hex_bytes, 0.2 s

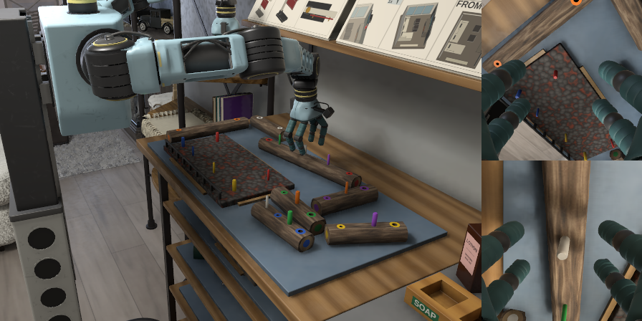R 186 489 1187, 9 99 5, -76 11 -64, 57, tips 19 -37 131, 19 37 131, -19 37 131, -19 -37 131. L -43 315 1426, 0 100 0, 99 0 -13, 56, tips 19 36 131, 19 -36 131, -19 -36 131, -19 36 131. Base. Camera 572, 0 41 91, 100 -1 0

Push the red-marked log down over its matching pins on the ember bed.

80081792D7477E07F17B18008008008008008008008008008008008008008008008008008007EE800800800800800800800800800800800800800800800
